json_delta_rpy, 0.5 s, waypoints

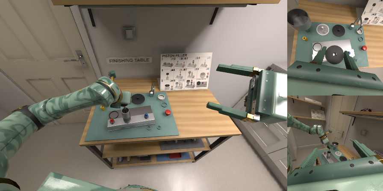R 377 -134 445, 30 95 -7, 89 -25 39, 110. L 452 183 240, 59 3 -81, 5 -100 0, 56. Base. Camera 129 16 626, 69 14 -71, 20 -98 0

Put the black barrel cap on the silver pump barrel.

{"right": {"position": {"x": 0.0, "y": 0.2, "z": 0.0}}, "left": {"position": {"x": 1.0, "y": 1.2, "z": -27.1}, "rotation": {"roll": 0.1, "pitch": -0.4, "yaw": 0.0}, "grip": 0.42}}
